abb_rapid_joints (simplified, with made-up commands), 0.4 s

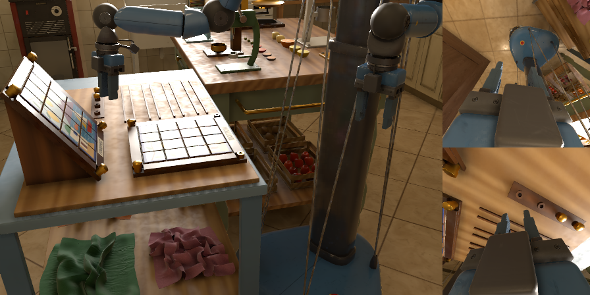R joints 36 16 82 5 -92 -42, 474 -479 953, 13 2 -99, 11 -99 0, 32. L joints 4 -41 139 0 -99 -4, 190 223 995, 0 0 -100, 0 -100 0, 56. Torso joints 842. Base. Camera 1085 626 1399, -62 -63 -46, -71 70 -1
T_ROB_R: MoveAbsJ [36.3,15.6,82.4,5.4,-92.5,-42.2], v10, fine, tool0;
T_ROB_R: g_MoveTo 32.0;
T_ROB_L: MoveAbsJ [3.6,-40.7,139.3,-0.1,-98.9,-3.6], v10, fine, tool0;
T_ROB_L: g_MoveTo 56.2;
Set_torso [842.2];
Set_base [0.0,0.0,0.0];

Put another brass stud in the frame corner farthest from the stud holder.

T_ROB_R: MoveAbsJ [48.5,24.9,67.4,10.7,-89.1,-73.1], v300, fine, tool0;
T_ROB_L: MoveAbsJ [3.8,-40.6,139.3,-0.2,-98.9,-3.8], v10, fine, tool0;
Set_base [-0.1,0.0,0.0];
